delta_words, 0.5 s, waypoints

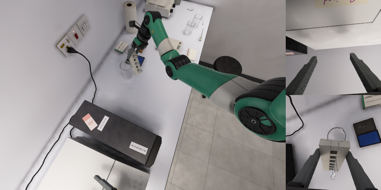R -62 553 485, -43 90 2, 63 29 72, 59. L -199 537 -192, -83 46 33, -37 0 -93, 80. Base. Camera 813, 0 93 36, 100 0 0

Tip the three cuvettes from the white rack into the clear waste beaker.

R left 39 up 8 away 21 tipaway 5 tipleft 9 close 10 L right 0
